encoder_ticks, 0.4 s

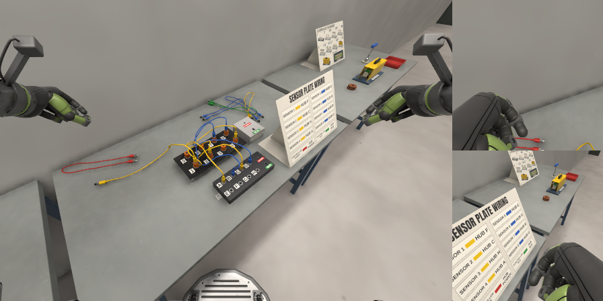R joints 54 81 -30 121 67 -81 84, 468 -362 340, 29 37 -88, 77 -63 -1, 13, tips 17 27 106, 18 67 108, 6 44 74, -10 40 66, -22 39 60. L joints 38 58 0 122 53 -102 73, 468 359 338, 30 -35 -89, -76 -64 0, 11, tips 17 -28 106, 17 -65 108, 6 -43 74, -10 -40 66, -21 -39 59. Torso joints 452. Base. Head 0 48. Camera 101 -1 619, 67 0 -74, 0 -100 0
2665,2964,1703,3426,2808,1130,3006,13,17,27,106,18,67,108,6,44,74,-10,40,66,-22,39,60,2477,2711,2046,3432,2656,882,2879,11,17,-28,106,17,-65,108,6,-43,74,-10,-40,66,-21,-39,59,452,0,0,2048,2048,2595

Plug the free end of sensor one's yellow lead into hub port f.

2665,2964,1702,3426,2808,1130,3006,14,17,27,106,18,67,108,6,44,74,-10,40,66,-21,39,59,2477,2711,2045,3432,2656,882,2879,11,18,-28,106,17,-65,107,6,-43,74,-10,-40,66,-21,-39,59,452,-14,13,2166,2047,2594
